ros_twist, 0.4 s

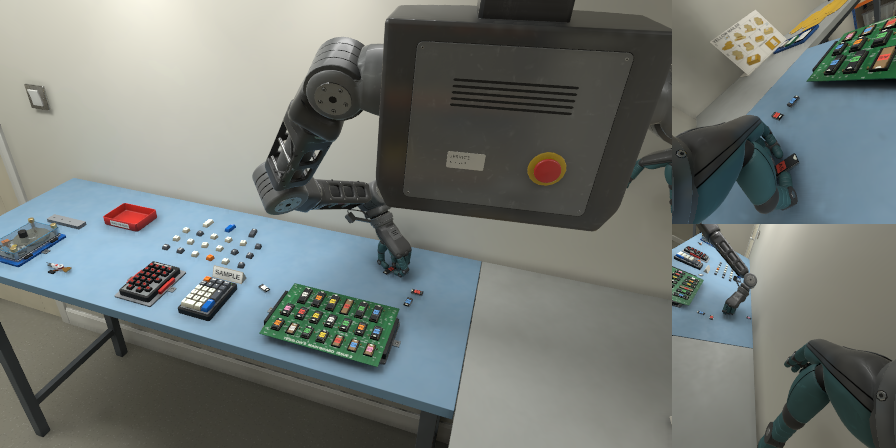R 353 -382 308, 1 -1 -100, 64 77 0, 96, tips 15 -12 123, 21 106 124, 4 106 125, -13 107 122. L 362 164 -4, 0 0 -100, 57 82 0, 12, tips 17 -28 106, 18 -66 107, 7 -43 74, -10 -40 66. Base. Camera -721 81 803, 83 19 -52, 23 -97 1

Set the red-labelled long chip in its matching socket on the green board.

right_twist: {linear: {x: 0.000, y: 0.000, z: 0.000}, angular: {x: 0.00, y: 0.00, z: 0.00}}
right_gripper: {position: 0.096}
right_thumb: {thumb_x: 0.000, thumb_y: 0.000, thumb_z: 0.000}
right_index: {index_x: 0.000, index_y: 0.000, index_z: 0.000}
right_middle: {middle_x: 0.000, middle_y: 0.000, middle_z: 0.000}
right_ring: {ring_x: 0.000, ring_y: 0.000, ring_z: 0.000}
left_twist: {linear: {x: 0.000, y: 0.000, z: 0.000}, angular: {x: 0.00, y: 0.00, z: 0.00}}
left_gripper: {position: 0.005}
left_thumb: {thumb_x: -0.002, thumb_y: -0.013, thumb_z: -0.002}
left_index: {index_x: -0.001, index_y: 0.013, index_z: -0.001}
left_middle: {middle_x: 0.000, middle_y: 0.000, middle_z: 0.000}
left_ring: {ring_x: 0.000, ring_y: 0.000, ring_z: 0.000}
cmd_vel: {linear: {x: 0.000, y: 0.000}, angular: {z: 0.000}}
